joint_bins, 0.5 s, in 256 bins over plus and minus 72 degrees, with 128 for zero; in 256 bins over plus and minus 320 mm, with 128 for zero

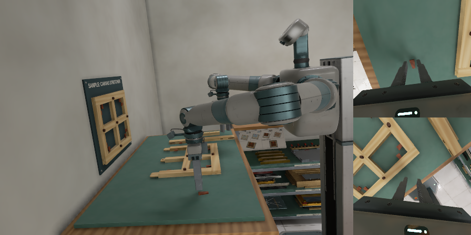R joints 98 39 -87 137 100 -91 147, 411 -148 974, 1 0 -100, -76 -65 -1, 33. L joints 101 59 -108 112 -88 81 -128, 552 352 895, 0 0 -100, 1 -100 0, 33. Torso joints 655. Base. Camera 485 1251 1314, 13 -98 -17, -99 -11 -12

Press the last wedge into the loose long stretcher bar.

128 128 128 128 128 128 128 66 127 127 124 128 126 124 125 66 127 128 128 128
